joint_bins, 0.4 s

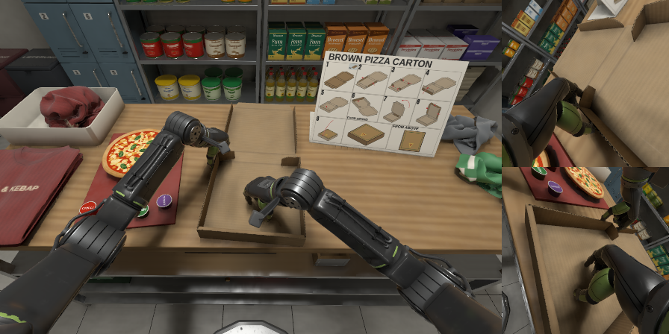R joints 30 23 -49 111 29 -76 17, 434 -19 17, 1 1 -100, 76 64 1, 35, tips 15 12 124, 15 79 125, 6 44 74, -10 40 66, -21 39 60. L joints 45 15 -36 76 33 -70 -1, 612 102 37, 3 5 -100, -87 50 0, 35, tips 14 -12 124, 15 -81 125, 6 -44 75, -10 -40 66, -21 -39 59. Torso joints 430. Base. Head 0 49. Camera 99 0 577, 66 0 -75, 0 -100 0

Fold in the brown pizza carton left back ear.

128 128 128 128 128 128 128 92 128 128 128 128 129 128 128 128 128 128 128 128 128 128 128 129 131 126 129 141 131 107 46 127 118 128 128 138 128 128 128 128 128 128 128 128 128 128 128 128 128 128 128 128
